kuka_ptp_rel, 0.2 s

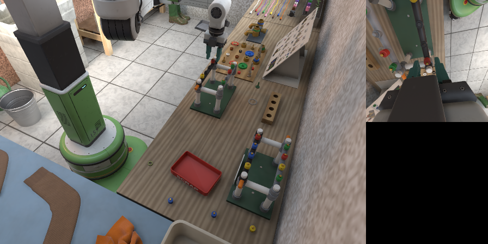R joints -112 84 92 109 -84 -90 93, 558 347 189, 0 0 -100, -100 0 0, 39. Torso joints 506. Base. Camera 864 -631 837, -29 61 -74, 90 43 1

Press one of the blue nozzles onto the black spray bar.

PTP_REL {A1 0.47, A2 2.13, A3 -3.21, A4 2.15, A5 -3.15, A6 -2.46, A7 -2.45}
